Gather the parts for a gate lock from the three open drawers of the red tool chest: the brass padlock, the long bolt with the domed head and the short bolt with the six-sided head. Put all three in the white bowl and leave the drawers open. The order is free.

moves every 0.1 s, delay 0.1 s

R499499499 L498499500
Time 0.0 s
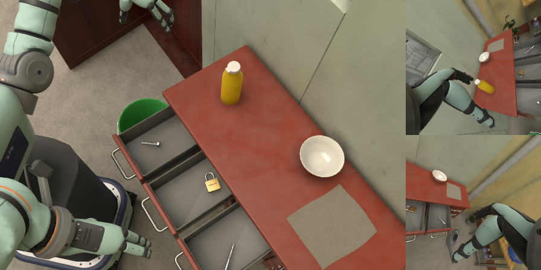C568 R466648263500600500598500481081t513490603i518589604m503590605e410629204 L469651375500600500402500519080t513510603i518411604m503410605e411648430

L499499500
L501501500498499501500
L503504501496498502500
L507508502494497502500
L511512502491496504500
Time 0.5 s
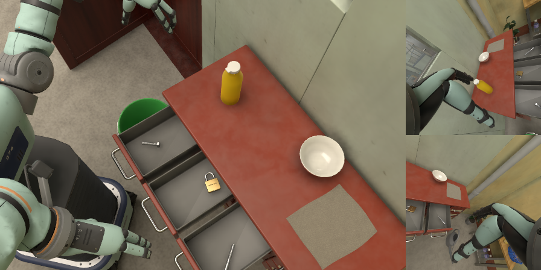C568 R466649263500600500598500481081t513490603i518589604m503590605e410629204 L471653375498600496401499517080t513510603i518411604m503410605e412650431

L514516500489495506500e513518504
L517520496488495507500e519521502
L519524488487496508500e523522499
L521529481487496510500e529524495
R498498499 L522531471488497511500e534525491
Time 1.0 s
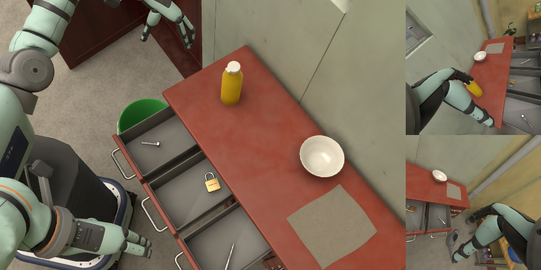C568 R466649263500600500598500481081t513490603i518589604m503590605e410629204 L480665371485595473401487510080t513510603i518411604m503410605e421660432

L520532460490499512500e539524484
L517533448493500513500e544519477
L512534438496501513500e546513469
L505533431500502511500e545505462
L498532427504503509500e542498457
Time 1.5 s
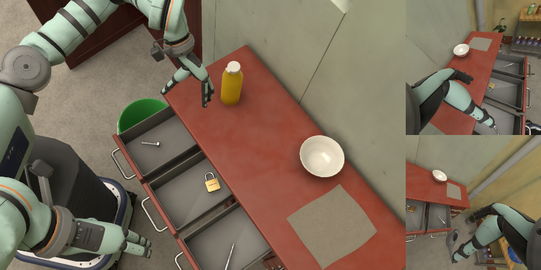C568 R466649263500600500598500481081t513490603i518589604m503590605e410629205 L489684344462584461407464512080t513510603i518411604m503410605e443670421

L490532427508504507500e539490450
L485532432512504504500e534483445
L482532441515503500500e526476444
L482532451517502495500e518471443
L486529463518500491500e510468444
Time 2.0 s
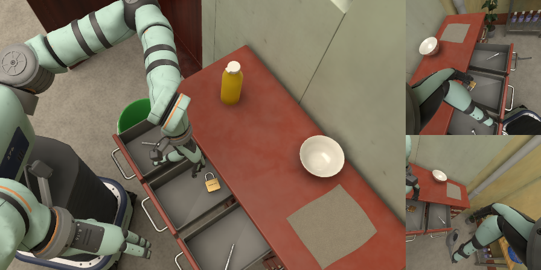C568 R466649263500600500598500481081t513490603i518589604m503590605e410629205 L483704308453587483412453508080t513510603i518411604m503410605e462662393

L491526476519499488500e503466445
L498522488519498485500e496467448
L505514498518498483500e490467454
L511507505516497482500e485468458
L514501509514497482500e483472463
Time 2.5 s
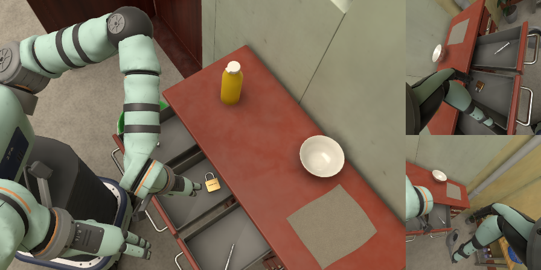C568 R466648263500600500598500481081t513490603i518589604m503590605e410628205 L483716301477596516403478493080t513510603i518411604m503410605e462643364

L517495511512497483500e484479469
L517491511510497484500e484482474
L515490511508498487500e486486479
L511489509506498490500e489490485
L507491506504499493500e493494490
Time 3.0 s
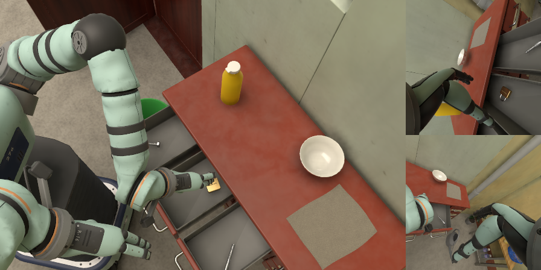C568 R465648263500600500598500481081t513490603i518589604m503590605e410629205 L493714307503594534401508486080t513510603i518411604m503410605e453630348

L503495503502500496500
hold
hold
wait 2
L498499501
L497498502
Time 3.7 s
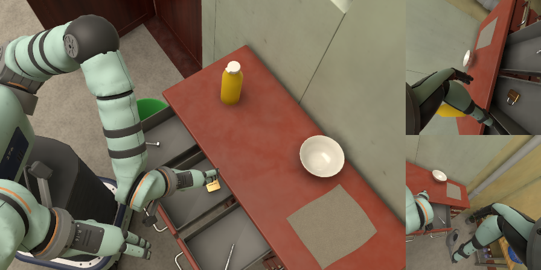C568 R466648263500600500598500481081t513490603i518589604m503590605e410629204 L495712308508593536402514485080t513510603i518411604m503410605e450628346

hold
hold
hold
R500501501 L500501501
R501508501e502508500 L500508501500500501500e503509497
R502517500500500501500e504516499 L500517500e504516496
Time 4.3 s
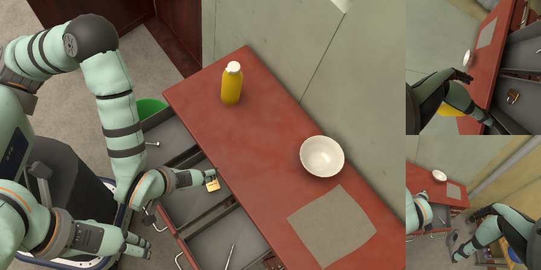C568 R466649263500600500598500481081t513490603i518589604m503590605e410629204 L495712308507593536402514485080t513510603i518411604m503410605e450628346

R503523500e506523498 L501524500e506522496
R502526500e507525497 L501526500e506523495
R500525500500500500500e507526496 L500525501500500500500e506523495
R498520501e507524498 L499521501e505521496
R497518502e508524499 L498518501e504520497
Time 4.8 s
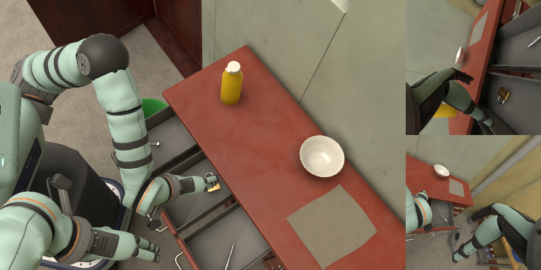C568 R468663262499600500598501481081t513490603i518589604m503590605e413641203 L495727308506593536402512486080t513510603i518411604m503410605e453639343

R497517502e508524499 L498517501e504519497
R497516501e507523499 L498516501e502518497
R497513501e506522500 L498513501e500516498
R496508502500500499500e505520502 L498507501e497514501
R495500502 L498498501500500499500e497507501
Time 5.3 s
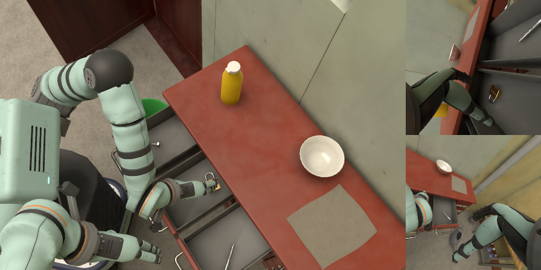C568 R467673263499600501598501481081t513490603i518589604m503590605e416653202 L495737308506593536402512486080t513510603i518411604m503410605e453648342

R495496502
R496496502
hold
hold
L503513502498499500500t500498501i500502501m500502500e516513502
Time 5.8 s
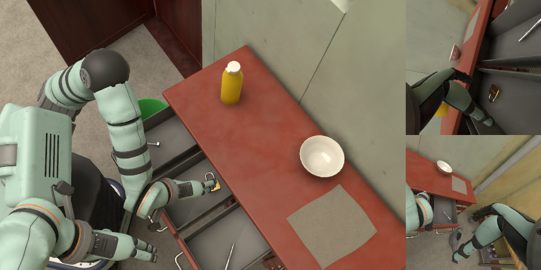C568 R465673263500600500598500481081t513490603i518589604m503590605e415655202 L494736308507593536402513486080t513510603i518411604m503410605e451649343

L505525504497498499500t500493501i500507501m500508500e529524507
L508532507497498499500t500489501i500511501m500512500e535532510
L511535509497499499500t500488500i500512500m500512500e535536512
L514531512498500498500t500496501i500501500m500501500e532536515
L517524514500501497500t500485500i500508500m500504500e525531514
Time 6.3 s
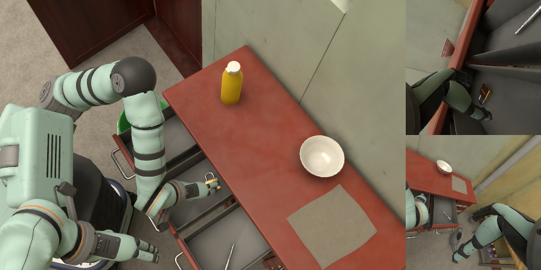C568 R466673263500600501598500481081t513490603i518589604m503590605e416655203 L498750310507594532402514483066t513500605i518422605m504421605e464661347

L516517513503500499500t500497500i500503500m500504500e516523506
L513513510504499502500t500488499i500509500
L508509505501499504500t500503499i500499500m500501500
L503505502497498506500i500499500m500501500
L501502501495498506500
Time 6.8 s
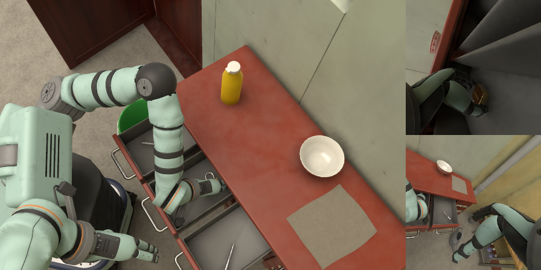C568 R465673263500600501598500481081t513490603i518589604m503590605e415655202 L506760316506593535402513482049t513490605i518429606m504426605e472671351

L500501501495499505500t500505500
L500500501497499503500t501504500
L500499501499500501500
L499499500t501503500
hold
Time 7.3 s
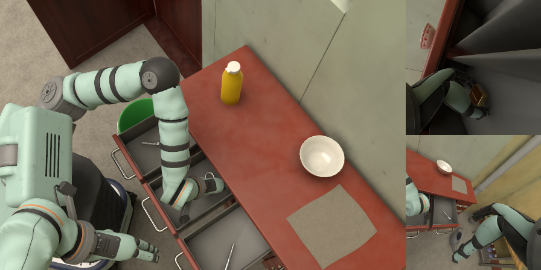C568 R466674263500600500598501481081t513490603i518589604m503590605e415655202 L507761316497596530402504479056t512495604i518427606m504426605e474673356

Lt501497501i500502500m500503500
Lt501494500i500504500m500505500
Lm500505500
Li500504500m500505500
Lt500495500i500504500m500505500
Lt500495500i500504500m500505500
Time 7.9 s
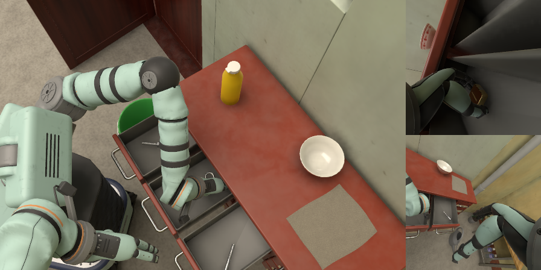C568 R465674263500600500598500481081t513490603i518589604m503590605e416655202 L507761316497596529402504480048t513492604i518430606m504432605e474673356

Lt500495500i500505500m500505500
Lt501495500i500505500m500505500
Lt501495500i500505500m500505500
Lt501499500i500506500m500501500
Lt501496500i500503499m500501499
Lt501488498i500508498m500504498
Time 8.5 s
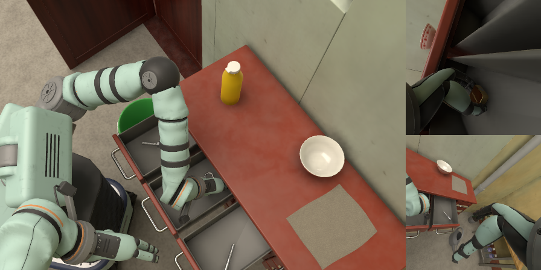C568 R465674263500600500598501481081t513490603i518589604m503590605e416655202 L507761316498596529402504480037t512488604i518437606m504438606e474673356

Lt502480496i500512497m500507498
Lt502478495i500512497
Li500513497m500507498
L498498500501502499500t501485498i500509499m500506499
L496497498503504497500
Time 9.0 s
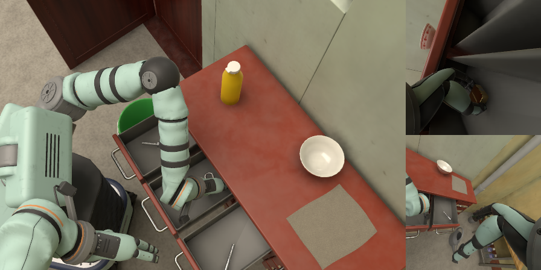C568 R465674263500600500598501481081t513490603i518589604m503590605e416655202 L507761316497596529402504480035t512486604i518438605m504439605e474673356

L494494496504505497500
L490490493504505499500
L485484490
L482477489
L483469489t502483496i499511497e492488499
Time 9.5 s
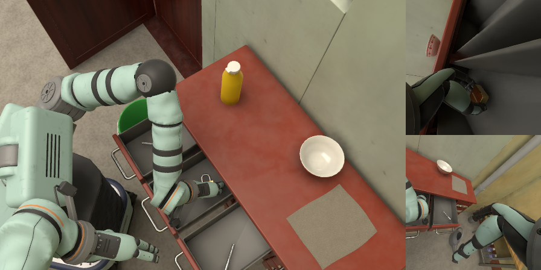C568 R466674263500600500598501481081t513490603i518589604m503590605e415655202 L502757313503594535401507487035t512486605i518438606m504439606e471669352

L485462490t502481496i499512497m500507498e493489506
L488457493t502478495i499513497e490485508
L491454495e491487511
L494456497e495492513
L497463499t502479495e499498511
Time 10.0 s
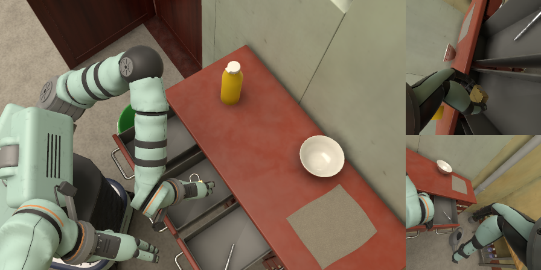C568 R465673263500600501598501481081t513490603i518589604m503590605e416655202 L495737308503594534401507487035t513486604i518438605m504439605e465660355

L498479500e501501506
hold
L500498500
hold
R498498501 L501497501
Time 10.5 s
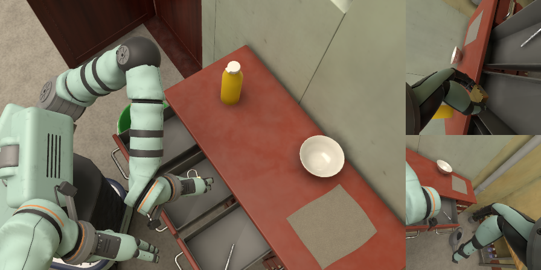C568 R466674263499600501598501481081t513490603i518589604m503590605e416655202 L495727307502594535401507487034t513486604i518438605m503439605e464659359

L513493505499502498500
L528489508498504495500
L539485511497505493500
L545483513496507492500
L547482513496507491500
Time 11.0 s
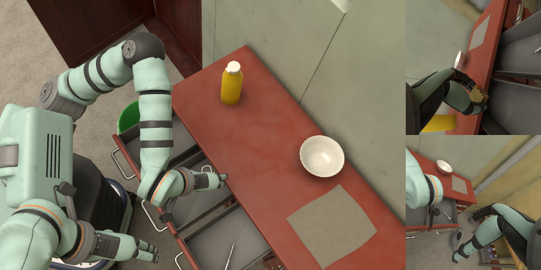C568 R465674263500600501598501481081t513490603i518589604m503590605e416655202 L506723310510594532401513492034t513486604i518438605m503439605e467662365

L548481513496507491500
L548481513496507491500t500479496
L548482513496507490500
L548482513496507490500
L548482513496507491500
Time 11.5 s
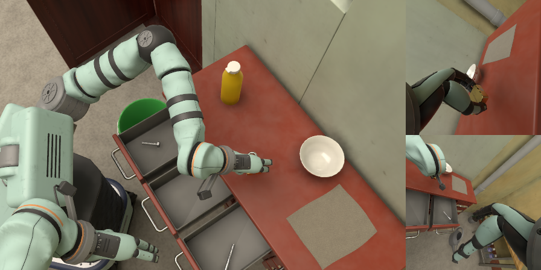C568 R465674263500600500598500481081t513490603i518589604m503590605e416655202 L534714316527593523404527503034t512486605i517438605m503439605e471672377

L548483513496507491500
L548485513496507490500
L548490513496507490500e507516499
L547498513496507490500e509517496
L540513510497506492500
